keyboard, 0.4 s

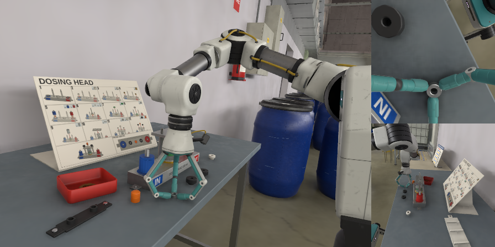R -4 330 592, 0 100 0, 3 0 -100, 17, tips 0 -14 167, 14 7 167, -13 7 168. Base. Camera 308, 2 19 98, 100 -9 0

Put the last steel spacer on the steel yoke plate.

> r20 x17 thumb 0 2 -2 index -3 -2 -2 middle 3 -1 -2
